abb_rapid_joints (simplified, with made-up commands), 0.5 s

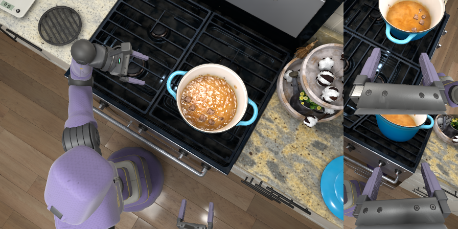R joints 49 58 -11 131 -79 69 -25, 328 -95 250, 41 80 -44, 90 -27 34, 68. L joints 1 60 71 127 -82 103 -3, 264 330 262, 79 -26 -56, -36 -93 -6, 68. Torso joints 364. Camera 284 36 999, 5 18 -98, 97 -23 0
T_ROB_R: MoveAbsJ [48.8,58.3,-10.6,131.2,-79.2,68.7,-25.4], v10, fine, tool0;
T_ROB_R: g_MoveTo 68.0;
T_ROB_L: MoveAbsJ [0.5,60.4,70.9,126.7,-81.6,102.8,-2.7], v10, fine, tool0;
T_ROB_L: g_MoveTo 68.0;
Set_torso [364.1];

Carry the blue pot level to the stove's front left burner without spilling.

T_ROB_R: MoveAbsJ [52.0,59.8,-10.9,131.7,-77.4,68.5,-24.0], v50, fine, tool0;
T_ROB_L: MoveAbsJ [6.7,61.1,69.7,126.2,-81.0,106.5,-1.1], v60, fine, tool0;
Set_torso [330.0];
